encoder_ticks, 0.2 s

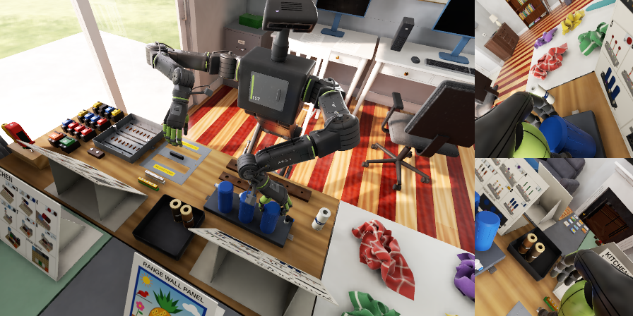R joints 103 66 -92 129 -108 71 -128, 430 -211 268, 0 -1 -100, 97 26 0, 52, tips 15 13 124, 21 80 126, 4 81 125, -12 81 122, -28 83 109. L joints 103 22 -118 82 96 -105 165, 493 210 163, 0 0 -100, 34 -94 0, 55, tips 16 -12 125, 21 -81 126, 4 -83 125, -13 -74 121, -28 -77 109. Torso joints 366. Base. Camera 964 271 891, -63 -28 -72, -46 89 5
3221,2803,1006,3521,816,2853,590,52,15,13,124,21,80,126,4,81,125,-12,81,122,-28,83,109,3215,2295,702,2982,3142,859,3928,55,16,-12,125,21,-81,126,4,-83,125,-13,-74,121,-28,-77,109,366,0,0,2048

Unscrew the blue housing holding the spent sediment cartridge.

3221,2802,1006,3520,816,2853,590,52,15,13,124,21,80,126,4,81,125,-12,81,122,-28,83,109,3217,2300,703,2993,3133,865,3919,70,15,-1,124,21,-91,126,4,-93,125,-13,-88,121,-28,-89,109,366,0,0,2048
